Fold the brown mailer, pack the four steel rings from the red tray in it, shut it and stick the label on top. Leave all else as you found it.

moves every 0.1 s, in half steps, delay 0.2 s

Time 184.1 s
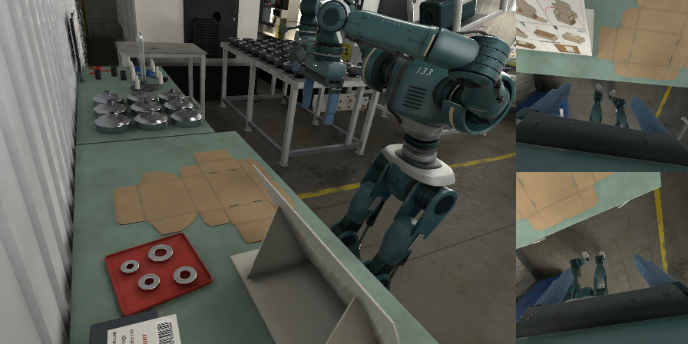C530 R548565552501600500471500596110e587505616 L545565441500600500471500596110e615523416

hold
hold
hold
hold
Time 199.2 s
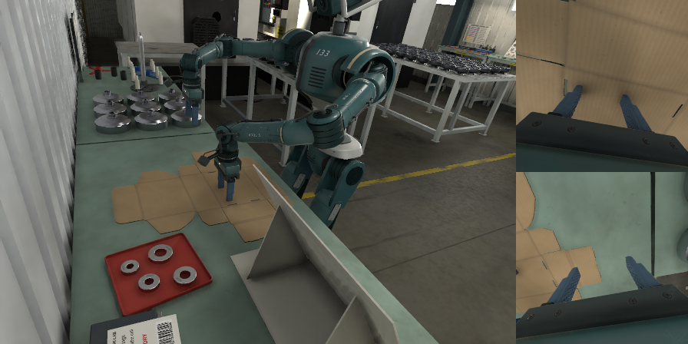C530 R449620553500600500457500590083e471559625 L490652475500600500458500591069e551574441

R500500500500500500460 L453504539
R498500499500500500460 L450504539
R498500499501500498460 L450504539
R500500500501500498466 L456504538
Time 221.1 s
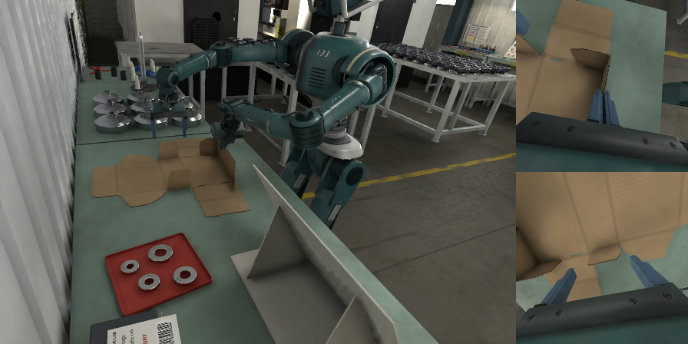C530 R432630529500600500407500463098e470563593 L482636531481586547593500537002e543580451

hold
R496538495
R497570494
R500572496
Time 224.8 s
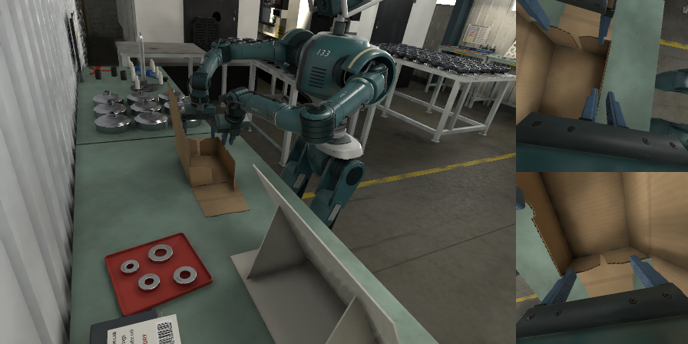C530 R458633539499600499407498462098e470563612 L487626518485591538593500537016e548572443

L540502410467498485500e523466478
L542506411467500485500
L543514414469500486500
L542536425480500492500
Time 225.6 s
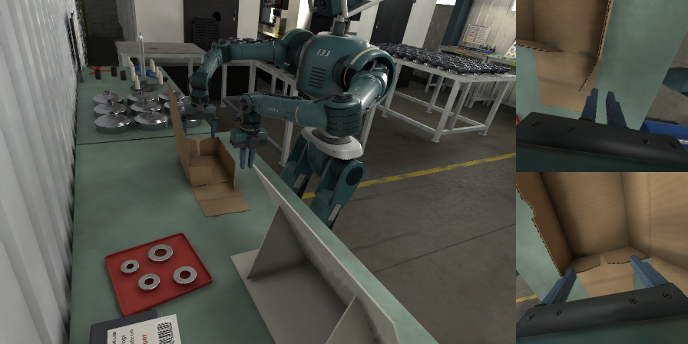C530 R458633539499600499407498462098e470563612 L506633484499600500593501538016e560563434

L458518489500500500523
L455504495
L462504507500500500521
L467502519
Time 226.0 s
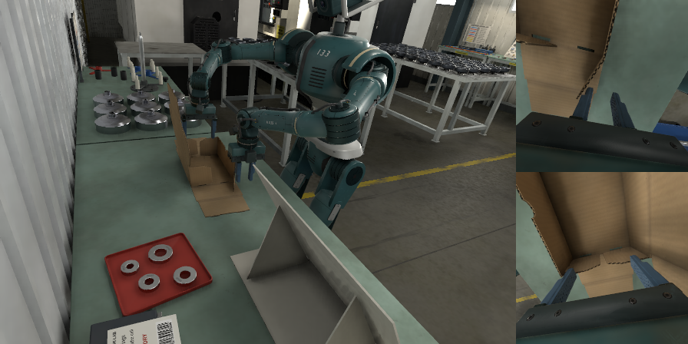C530 R458633539499600499407498462098e470563612 L503641482500600500593500538037e559568435

L469502529e467498521
L473502538
L478502543
L481502544
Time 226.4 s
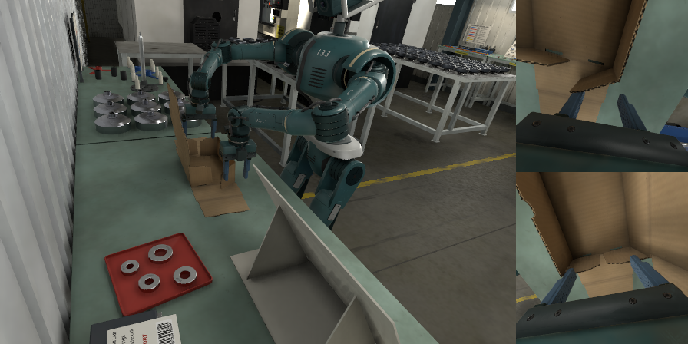C530 R458633539499600499407498462098e470563612 L497642486500600500593500538058e552568439

L480504542500500500492
L482504543
R500528504 L489502539500502500482
L495502531
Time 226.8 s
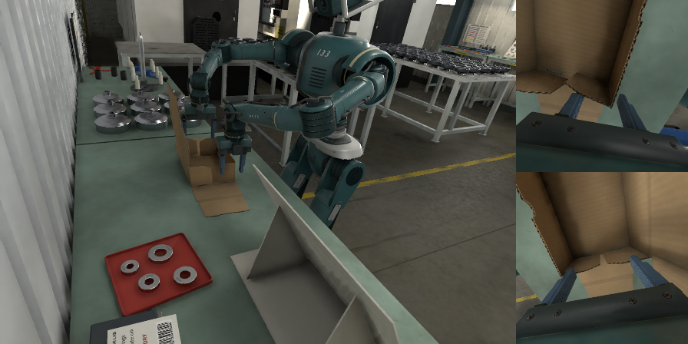C530 R458633539499600499407498462098e470563612 L493641495500600500593500538054e546569444

L499502524500500500478
L502502517
L504502513501500498473
L503504508
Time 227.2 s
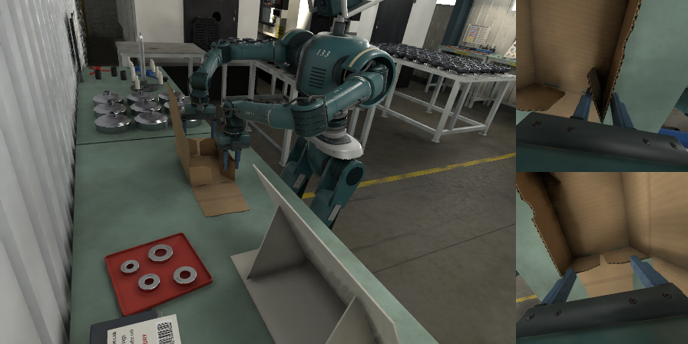C530 R458633539498600499407498462098e470563613 L492641502499600500593501538027e542570448

L500504504
hold
L496504503500502500514
R496528503502500496500
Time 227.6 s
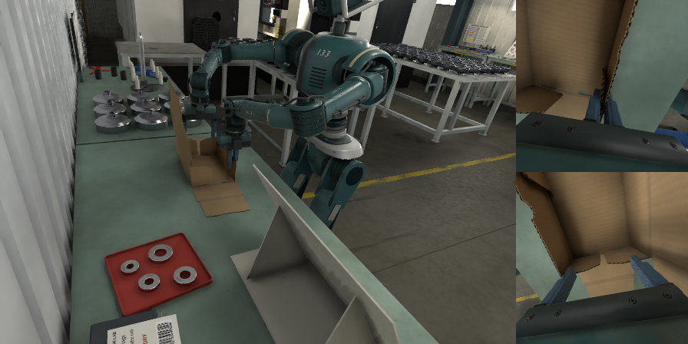C530 R458633539499600499407499462098e470563612 L493641503500600500592500538008e541570448

L496504500500502500526
L493502492
R500528504 L491502486500500500524
L491502479
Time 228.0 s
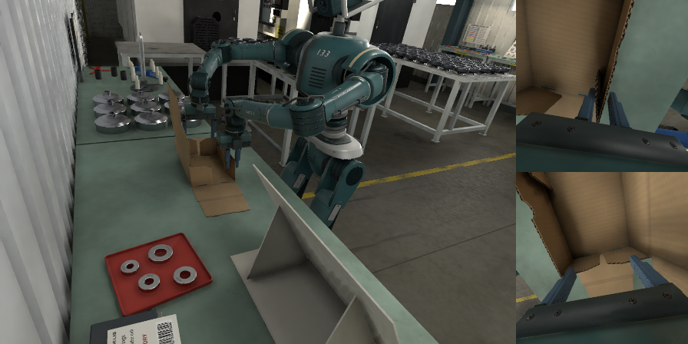C530 R458633539499600499407498462098e470563613 L493641504500600500593500538023e541570449

L492502473
L498498465
L503492459e521484477
L511480454
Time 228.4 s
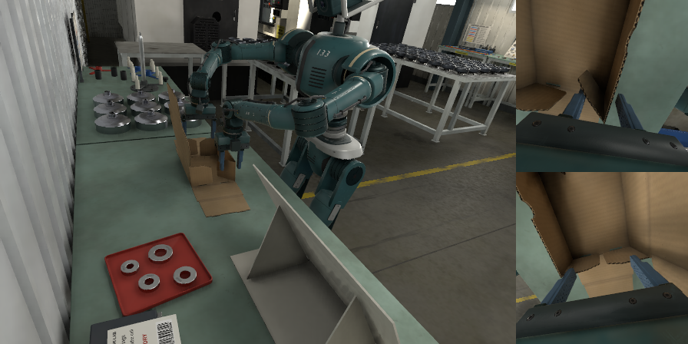C530 R458633539498600499407498462098e470563613 L492642500500600500593500537052e543570447

L515468449
L518450453
L516436456501494498460
L508452450501470498460
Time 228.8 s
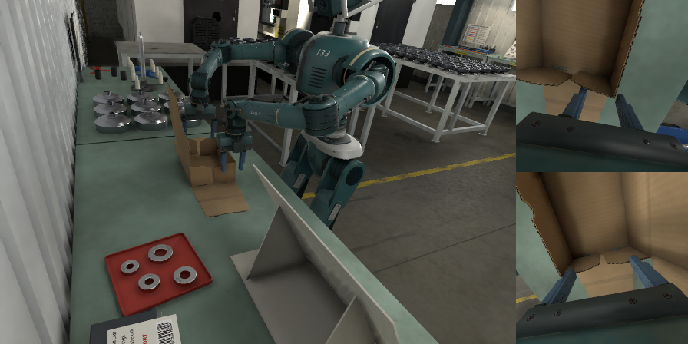C530 R458633539498600499407498462098e470563613 L494637490499600500593500537052e549566441

L499478441500442500460
L496494435500426500460e526492484
L495496436501424498467e529492484
L496498435501424498500e528496485
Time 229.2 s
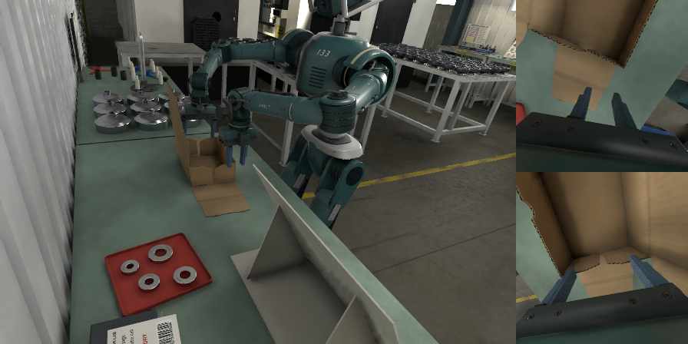C530 R458633539498600499407498462098e470563613 L497627481499600500586500551037e557562435

L499504436500426500500e527500487
L499508436500424500500
L500514439500424500500
L501520442500426500500
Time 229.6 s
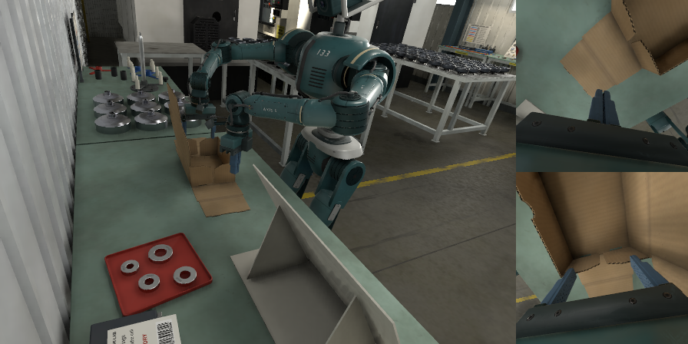C530 R458633539498600499407498462098e470563613 L497626466500600500539500592000e563561432

L502524445500428500500
L500530448500438500500
L497538453500452500500
L496548464500474500500e502512501
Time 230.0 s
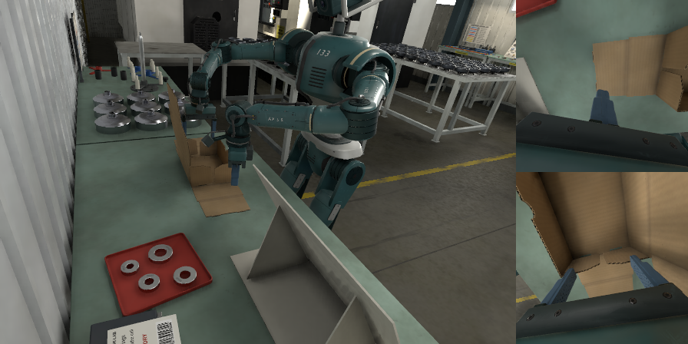C530 R458633539498600499407498462098e470563613 L498630453500600500485500599000e568563430

L493554474e494512503
L490558484
L491558491500500500500
L493552496
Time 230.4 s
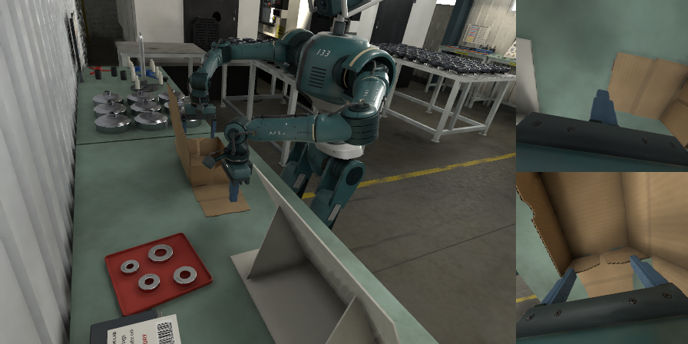C530 R458633539498600499407498462098e470563613 L497639445500600500463500593000e568565430

L495542497
L496532498
L498526499
L497516501
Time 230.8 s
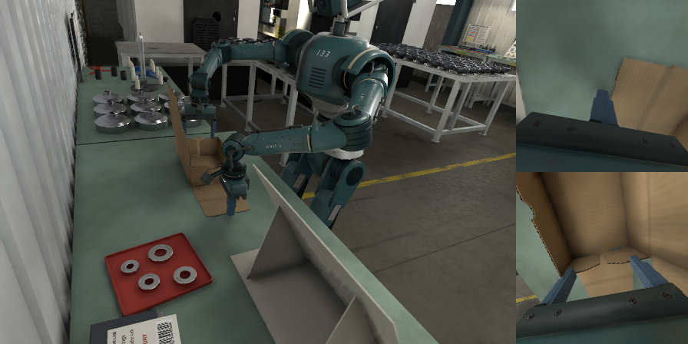C530 R458633539498600499407498462098e470563613 L497650444500600500463500593000e566570432

L497508501
hold
hold
R503532504503500495494 L498504508
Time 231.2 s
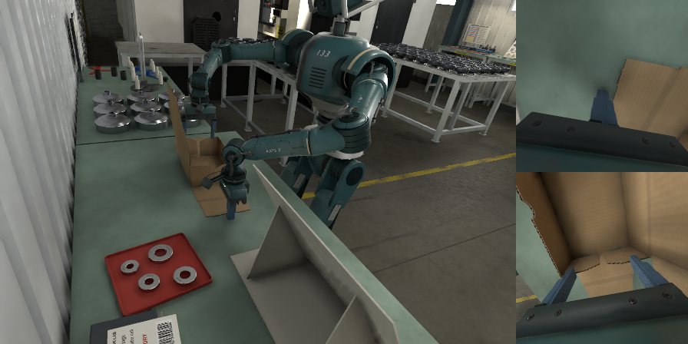C530 R458633539498600499407498462098e470563613 L497652444500600500463500593000e566572432

R505536503 L500502518501498498500
L497500523
R500536500 L491500518
L491502509
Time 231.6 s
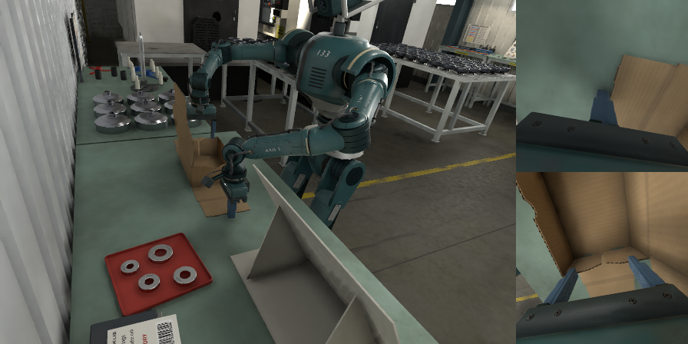C530 R459633539500600499407499462092e470563613 L497652447500600500462500592000e566572432

L492500507504500502500
L491488509517500507500
L490472511530502511500
L490464515537502515500
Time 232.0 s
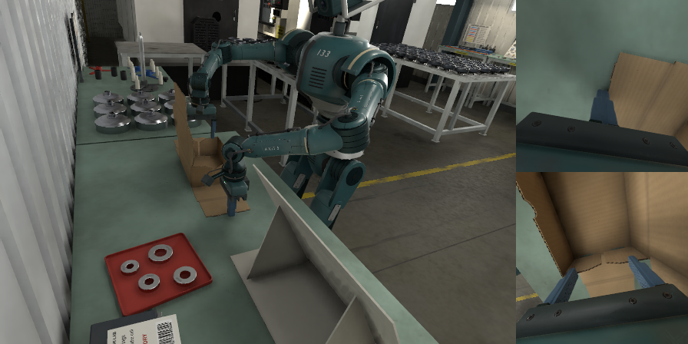C530 R459633539500600500408499462092e470563612 L497652448500600501461499592000e565572433

L487464520537500515500
L486470527537500515500
L482476534537502515500e522504496
L479486541535502516500
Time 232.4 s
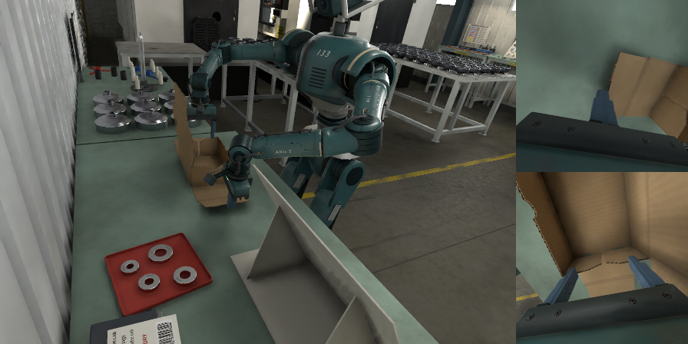C530 R459633539499600500408499462092e470563612 L496644450490596525463473589000e572572430

L475496548534502513500
L473510556528502510500
L474522550520500508500
L483528532512500506500
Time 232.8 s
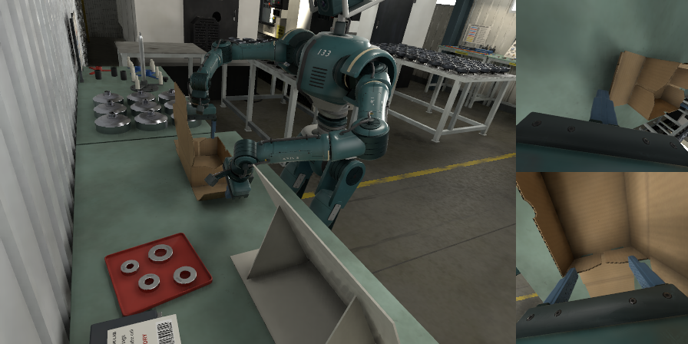C530 R459633539500600500408499462092e470563612 L493641457481586547467449580000e576573430

L484532526
L485520528
L483504532501500498510
L483482527501500498508
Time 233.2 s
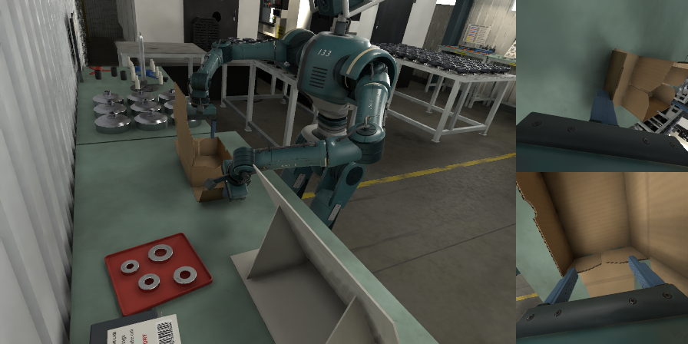C530 R459633539499600500408499462092e470563612 L491643461477582552469443576000e575577431

L487460520500500500518
L486458522
L483464527500500500524e490480497
L482472535
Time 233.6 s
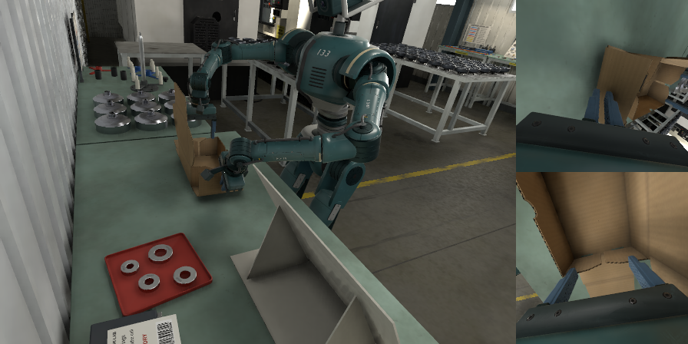C530 R459633539500600500408499462092e470563612 L489638467478582553469443576015e573576431

L480478539502500501520
L480488539
L481494537501500498515
L481492537
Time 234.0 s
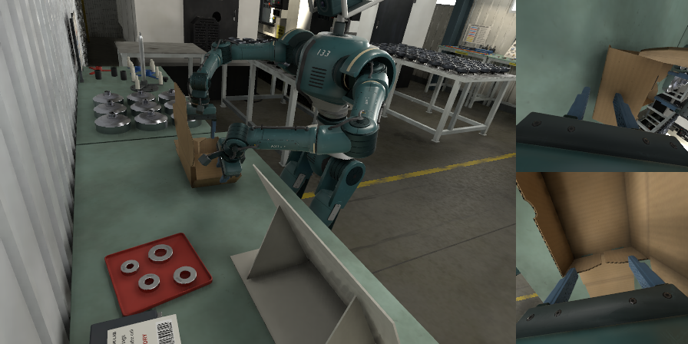C530 R459633539500600499408499462092e470563612 L486631475477582553469442576047e570574431

L481486535
L481490537
L480498539500500500496
L480506539498500499500
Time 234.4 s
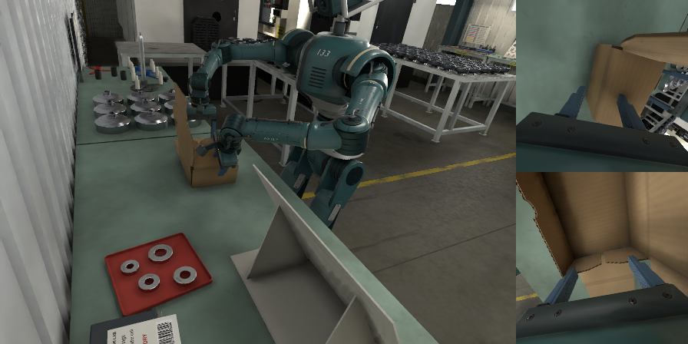C530 R459633539500600499408499462092e470563612 L482629483478582553469443576058e566573433

L480514535496500498500e470496514
L484518526495500497500
L488516514493500496500
L493514505
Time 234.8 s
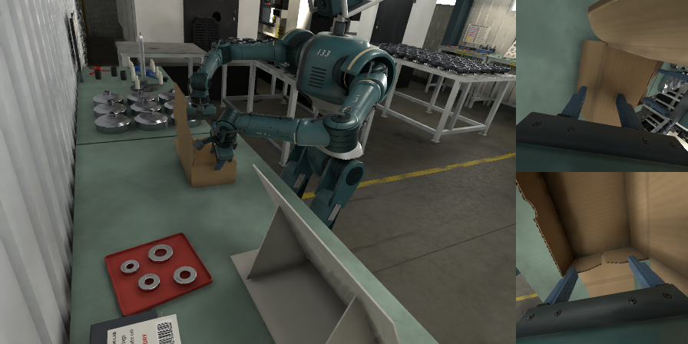C530 R459633539500600499408499462092e470563612 L479630491478583551468444577054e560573436

hold
hold
hold
L495510504480500492500
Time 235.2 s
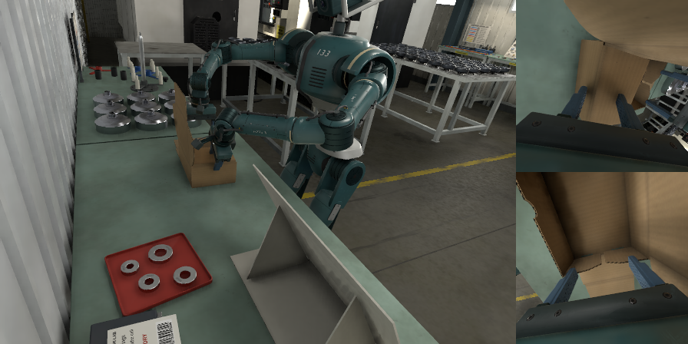C530 R459633539500600499408499462092e470563612 L478631493479585549468447578054e558573437

L496514507460500481500
L495514509452500479500
L495516504450500479500
L496520500452498479500
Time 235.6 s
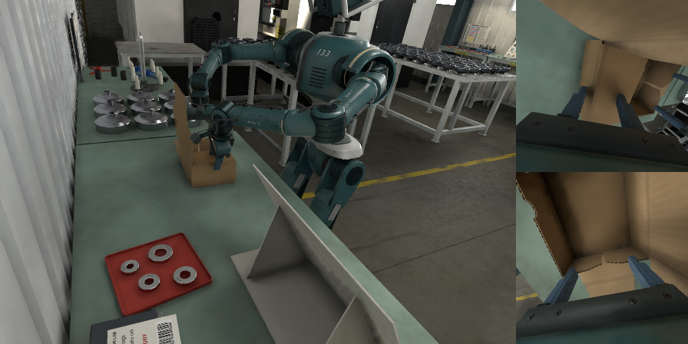C530 R459633539500600499408499462092e470563612 L478632494486593533464464586054e552570439

L492526498456498484500
L488536494467498503500
L483542489477498522496e495502506
L480544483483500532500e509504491
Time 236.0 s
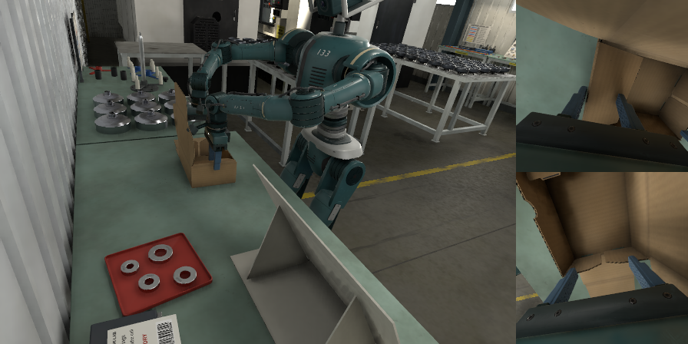C530 R459633539500600499408500462092e470563612 L478636494497600501462498592054e539565449

L478540482486500536491
L479534480486500536500
L481526481486500531489
L488516480492500520500
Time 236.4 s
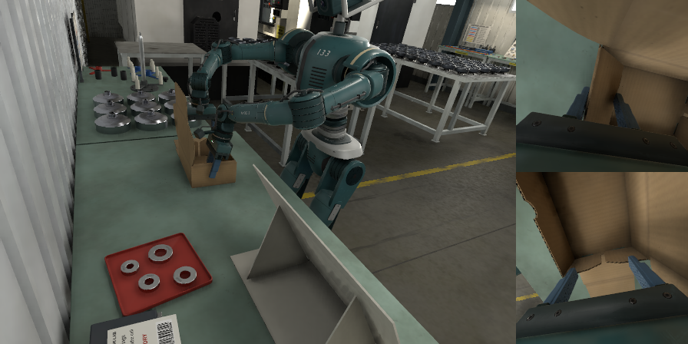C530 R459633539500600499408500462092e470563612 L475643492477597490461500592044e540566449

L492508480497500510484
L495504479496500503500
R499534502503500499500 L496502482497500501490
L497498485498498499490
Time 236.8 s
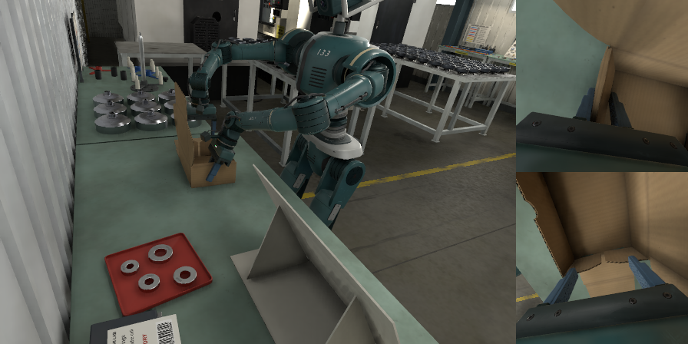C530 R459633539500600499407500462092e470563612 L473646489461591485462499592027e543568447

R498534504 L498496487498498499490
L496496491498500499492
L497496494498500499494
L496496495500498500495
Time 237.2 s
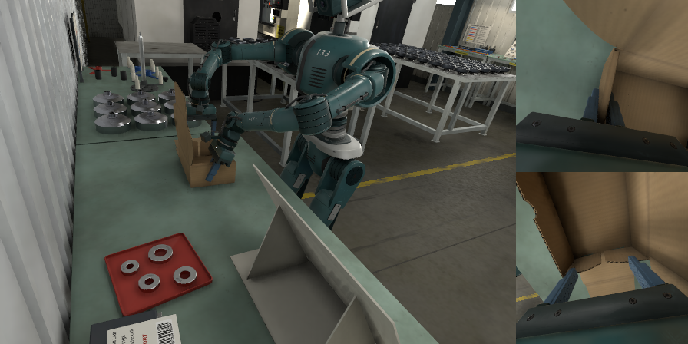C530 R459633539500600500407500463092e470563612 L473646487461591484462500593011e543568446

L496498495500498500495
L496498495500498500495
hold
hold
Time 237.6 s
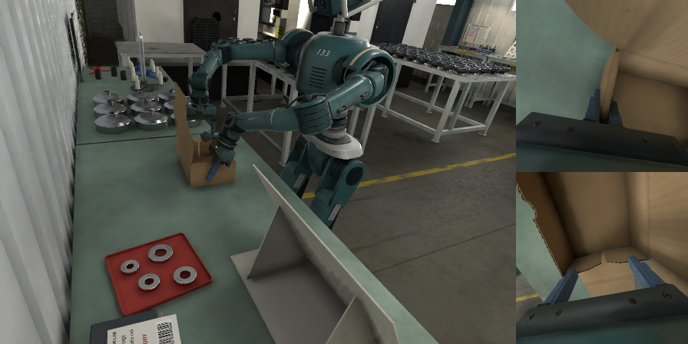C530 R459633539500600500407500463092e470563612 L473646487461591484462501593008e544568446

hold
L495510497502498501508
L494520499
L494526499500498500508e494508508
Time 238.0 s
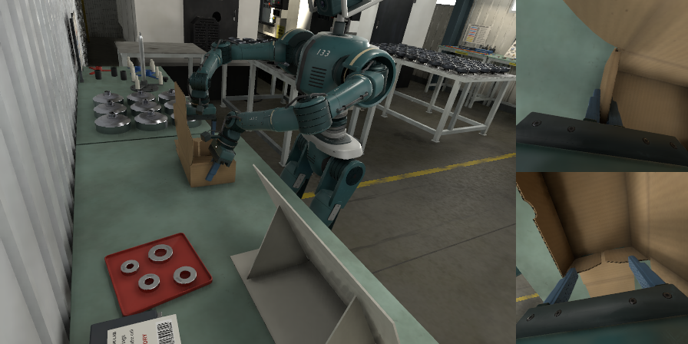C530 R459633539500600500407500463092e470563612 L473646487461591483463501593008e543568446

L494536499498498499508
L495542497497498496508
L496542498496498495500
L496540500489498494500
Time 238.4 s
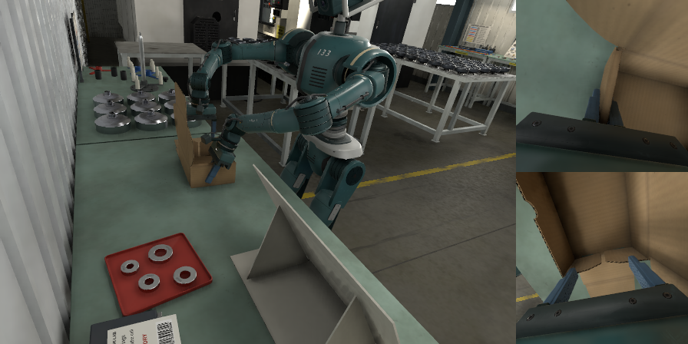C530 R459633539500600500407500462092e470563612 L473648486460590484462500593010e543568446

L496538500485498494500
L496536500483496493500
L496536500483496493508
L495536502485496494508
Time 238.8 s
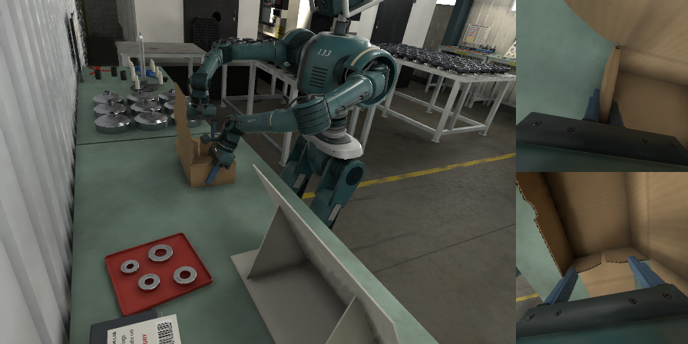C530 R459633539500600500407500462092e470563611 L473648486462591482463503593010e542569447

L495536502487496495508
L495536502489494494508
hold
L494536503491496495508
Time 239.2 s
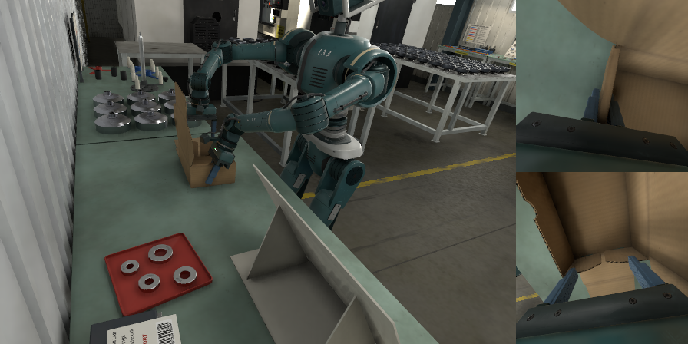C530 R459633539500600500407500462092e470563612 L473648486463590479464506593012e541568448

hold
R498530504 L494534503
R498504504 L494528503502496501500
R498476508501504498460 L494520503513496505500
R496464529500530500460 L496518500
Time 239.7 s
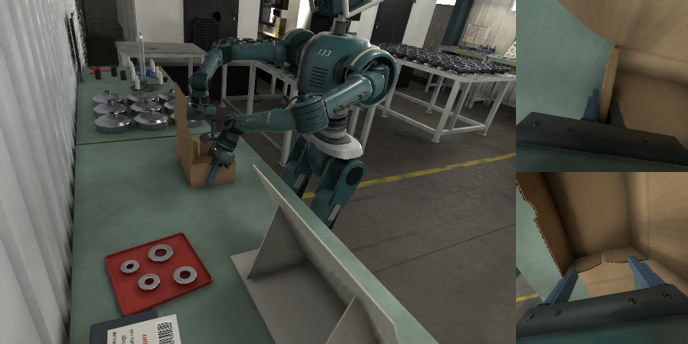C530 R459633539500600500407500462092e470563612 L473648486463590479463507593013e541568448

R495466554500558500460 L499516497503498504500
R492478568500572500460e510482564 L499518497498500504500
R485486571500576500460e514484568
R481496571500576500460e517494563
